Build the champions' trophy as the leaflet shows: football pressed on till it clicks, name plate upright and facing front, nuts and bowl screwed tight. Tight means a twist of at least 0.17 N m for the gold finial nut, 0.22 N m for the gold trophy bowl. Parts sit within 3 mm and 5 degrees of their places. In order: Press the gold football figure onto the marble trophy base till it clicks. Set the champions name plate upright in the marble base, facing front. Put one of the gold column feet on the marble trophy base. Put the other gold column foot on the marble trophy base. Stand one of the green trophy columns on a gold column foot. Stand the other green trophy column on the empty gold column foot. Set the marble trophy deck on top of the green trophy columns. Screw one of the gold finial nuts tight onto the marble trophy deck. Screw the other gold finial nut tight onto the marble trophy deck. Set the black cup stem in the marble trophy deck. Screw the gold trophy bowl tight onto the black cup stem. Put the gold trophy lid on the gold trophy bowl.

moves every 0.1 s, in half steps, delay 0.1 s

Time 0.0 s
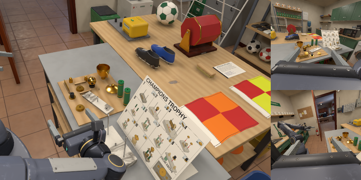C540 R464632365440507580580512559110e443584287 L367658468600507507507499400110e297618395

hold
B505500496
B518500487
R504500501 L504500501 B533501476
B540501472
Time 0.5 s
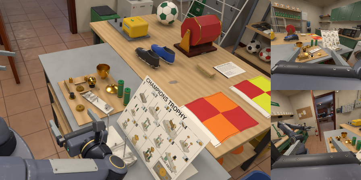C540 R468631365442507581581512557110e445584287 L373658470600507505505499400110e300618398

B536501474
B522500484
hold
hold
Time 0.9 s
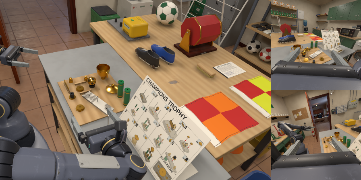C540 R481632369447507585585513552110e452584292 L393659479600507498498499400110e315618412

hold
hold
hold
hold
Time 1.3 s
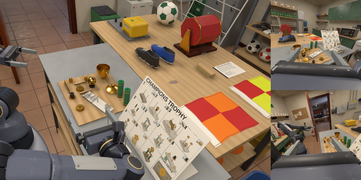C540 R480632368447507585585512552110e452584291 L392658478600507498498499400110e315618412

hold
hold
L501498502
L503492505502498501500
L505486509505494503500
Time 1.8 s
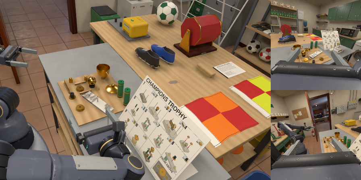C540 R480632368447507585585512552110e452584292 L392658479600507499499499400110e315618412

L506480515505492505500
L510474520508488506500
L513466526508486508500e515478486
L516460529510484508500
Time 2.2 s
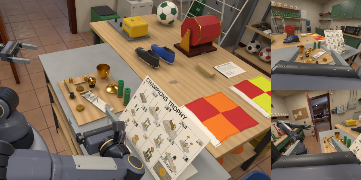C540 R480632368447507585585512552110e452584292 L393654483599511506505504400110e317615411

L517452535513482509500
L522448536513482509500
L529446538513480509500
L535444538513478509500
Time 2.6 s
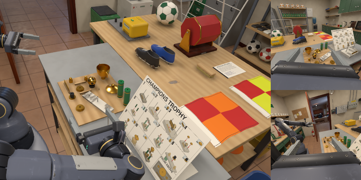C540 R480632368447507585585512552110e452584292 L398644490597516519517513402110e322609408

L541440539513478511500
L547442537513478511500e544456488
L555446535511478510500e551454491
L563450533509478510500e554456494
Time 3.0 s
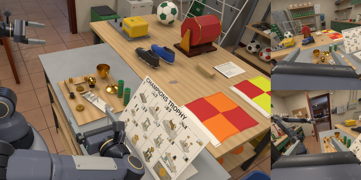C540 R480631368447507585585512552110e452584292 L407632498591522536531524408110e330600405

L566458532508478508500e554462500
L570468531506478509500e555464506
L578480527504478507500e557464512
L581490524502480506500e558468518
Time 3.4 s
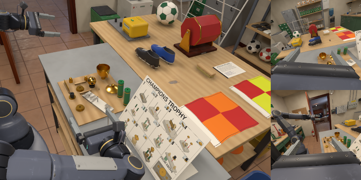C540 R480632368447507585585512552110e452584291 L421624505582526551543531415110e342591405

L578506523498480507500e558472522
L578518521493480506500e559476528
L576530515491480505500e556480533
L573542512489480505500e553486538
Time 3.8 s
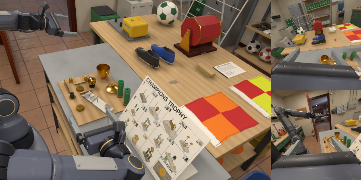C540 R480632368447507585585512552110e452584292 L438626510573531561553530421110e355585409

L564552506487480506500e548490541
L556560502485482504500e545494544
L549566497482482503500e540498547
L544572493478480504500e536502550
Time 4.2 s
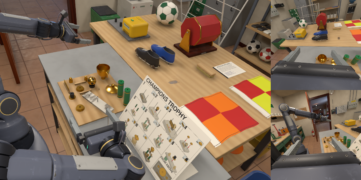C540 R480632368447507585585512552110e452584291 L452638511563541567563524426110e365583418

L534570487478480504500
L524574483476482504500
L521570478478484504500
L514566476478482504500e515514548
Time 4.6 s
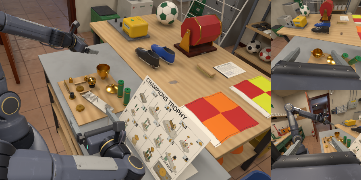C540 R480632368447507585585512552110e452584292 L459653509552553567572515432110e372584429

L509562473479482506500e508518547
L501556473478484504500e504518545
L502548468478488504500e503518541
L496542470480488503500e499516535
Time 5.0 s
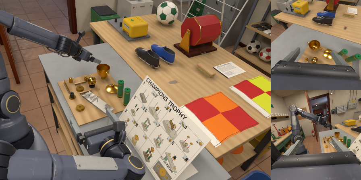C540 R480632368447507585585512552110e452584291 L461666503542565564580507440110e374587438

L497536472483488505500e498518532
L495530474485490504500e499516527
L496522476486492502500e496514524
L494518479488494501500e495512520
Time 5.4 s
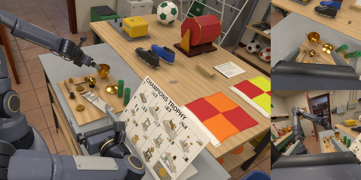C540 R480632368447507585585512552110e452584291 L460673498535573558584502446110e374591445

L493514483490494503500e498510515
L494508487494496502500e499508511
L498502492496498501500
hold
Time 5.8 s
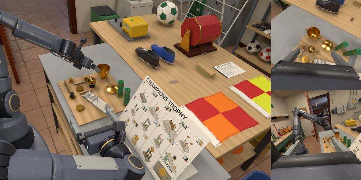C540 R480632368447507585585512552110e452584292 L459676495533577555586500449110e373593448

hold
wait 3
L497498497
hold
hold
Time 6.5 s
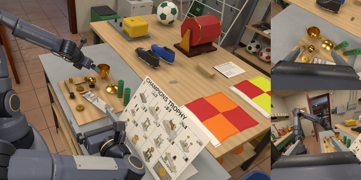C540 R480632368447507585585512552110e452584292 L459676495532578554586500449110e373593448

hold
R510498489500506500500 L497510503500500500460
R521498478500512500500 L494524510
R527500470500518500500 L492544517
R530500465500520500500 L492558523500498500500
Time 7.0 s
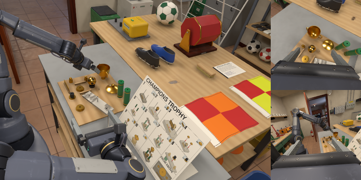C540 R482632366451507587587513548110e451584291 L459679496532578554586500449110e374594450

R533500460500522500500 L490566525
R536498455500524500500 L490562523
R537498451500528500500 L491550519
R534498448500528500500 L495532512
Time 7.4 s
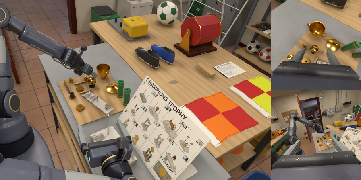C540 R490632358465507594593513534110e447584289 L457692501531578554586500450070e376601459

R532500442500528500500 L497516505
R531500438499528498500 L498506501
R529498437499530498500
R524498436500530500500
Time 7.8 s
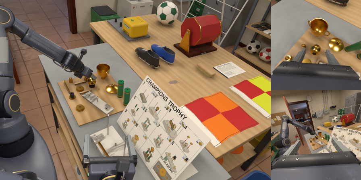C540 R497632347485507599598512514110e440584287 L457697503532578554586500450070e376604463

R520500437500530500500
R517500438500528500500
R515500438500526500500
R511498439500526500500
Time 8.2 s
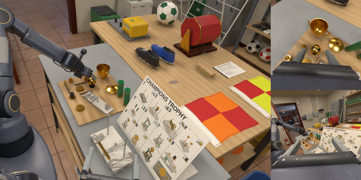C540 R502632334507507600599512492110e433584286 L457697503532578554586500450070e376604463

R508500444500524500500
R503500450500520500500
R503500456500518500500
R502498462500516500500
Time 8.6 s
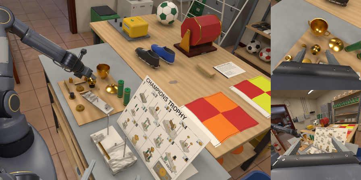C540 R504632322524507597596513476110e428585286 L457697503532578554586500450070e376604463

R501498479500510500500
hold
R498500499
hold
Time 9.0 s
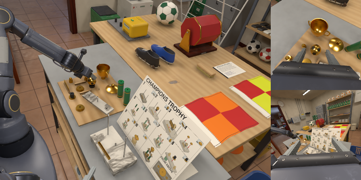C540 R504632317531507595594513468110e426585287 L457697503532578554586500450070e376604463

L500502500
L502516506e501520518
L506532513
L509546518
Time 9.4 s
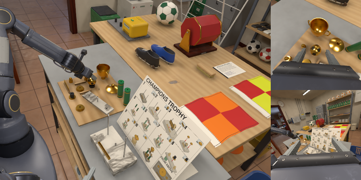C540 R504632317531507595594513468110e426585287 L457699503532578554586500450070e376605464

L511548518
L508542514
L507534511500500500460
L504520507500500500460
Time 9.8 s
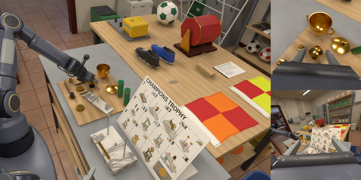C540 R504632317531507595594513468110e426585287 L459708507531578554586500450070e379614471

L501508502500500500460
hold
L498500499500500500460
L499500498500500500460
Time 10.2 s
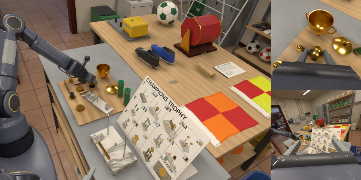C540 R504632317531507595594513468110e426585287 L460710508531578554586500450051e380616473

L499500498500500500490
L499500498500500500490
L498500499500500500490
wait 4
L499478498
L501458496
